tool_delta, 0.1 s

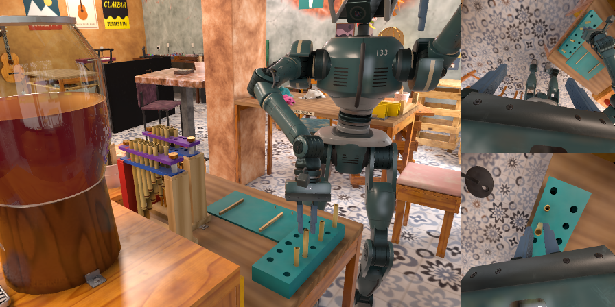R 183 485 767, -4 95 -31, -99 0 11, 20. L 494 3 823, 0 100 0, -96 0 29, 110. Base. Camera 615, -1 34 94, 100 2 0

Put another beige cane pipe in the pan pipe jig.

R500500500500500500496 B500500500
